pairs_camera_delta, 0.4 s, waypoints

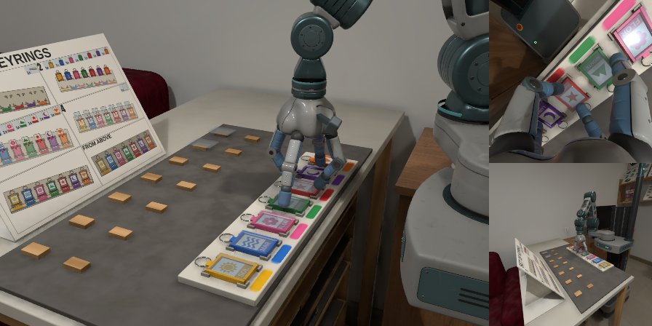R 111 28 925, 0 92 39, -90 -18 41, 38, tips 0 -29 156, 98 0 156, 0 28 156, -98 0 156. Camera 1276, 0 -92 -39

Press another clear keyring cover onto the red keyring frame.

position x=+0 y=-4 z=-2 rotation rx=+0.1 ry=+0.0 rz=+0.1 grip=-15 thumb thumb_x=+0 thumb_y=+3 thumb_z=-1 index index_x=+0 index_y=+0 index_z=+0 middle middle_x=+0 middle_y=-6 middle_z=-1 ring ring_x=+0 ring_y=+0 ring_z=+0
